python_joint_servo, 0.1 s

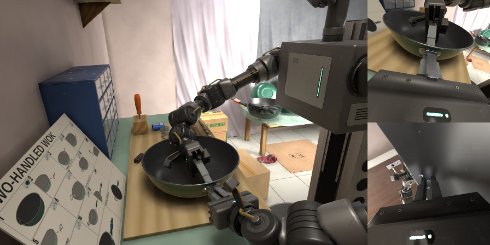R joints 68 -3 -76 54 -42 29 -36, 553 215 75, -19 93 -32, -11 -34 -93, 13. L joints 76 60 -110 92 4 43 -115, 546 249 66, 19 -95 -24, -98 -20 0, 7. Torso joints 596. Base. Camera 695 733 475, -14 -92 -36, -98 17 -5
right.servo_j([1.190, -0.054, -1.324, 0.939, -0.731, 0.512, -0.633])
right.gripper.move(0.013)
left.servo_j([1.322, 1.054, -1.911, 1.608, 0.068, 0.745, -2.014])
left.gripper.move(0.007)
torso.move(0.596)
base.move(0.000, 0.000, 0.000)

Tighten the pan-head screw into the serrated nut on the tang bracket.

right.servo_j([1.189, -0.051, -1.323, 0.945, -0.731, 0.509, -0.633])
left.gripper.move(0.000)
